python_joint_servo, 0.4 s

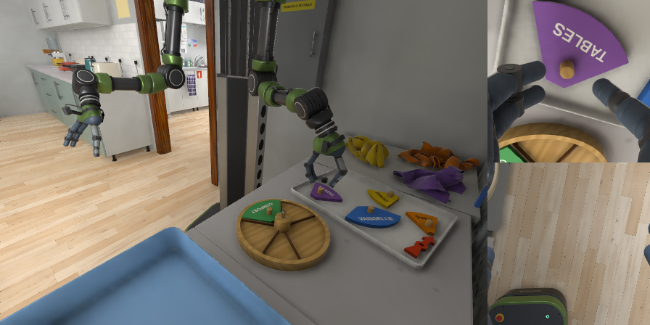R joints 15 4 92 44 -86 62, 571 -261 94, 45 -2 -89, 6 -100 5, 126, tips 0 -75 146, 12 74 147, -12 74 147. L joints 49 -14 108 -25 -58 -139, 291 519 66, 4 4 -100, 13 99 4, 40, tips 0 29 146, 12 -28 147, -12 -28 147. Torso joints 782. Base. Camera 949 590 417, -79 -42 -44, -49 87 3
right.servo_j([0.267, 0.066, 1.600, 0.762, -1.506, 1.078])
right.gripper.move(0.126)
right.move_thumb(0.000, -0.075, 0.146)
right.move_index(0.012, 0.074, 0.147)
right.move_middle(-0.012, 0.074, 0.147)
left.servo_j([0.854, -0.240, 1.879, -0.428, -1.019, -2.430])
left.gripper.move(0.040)
left.move_thumb(0.000, 0.029, 0.146)
left.move_index(0.012, -0.028, 0.147)
left.move_middle(-0.012, -0.028, 0.147)
torso.move(0.782)
base.move(0.000, 0.000, 0.000)

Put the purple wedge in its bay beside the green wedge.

left.servo_j([0.858, -0.246, 1.880, -0.417, -1.008, -2.450])
left.move_thumb(0.000, 0.029, 0.145)
left.move_index(0.012, -0.028, 0.146)
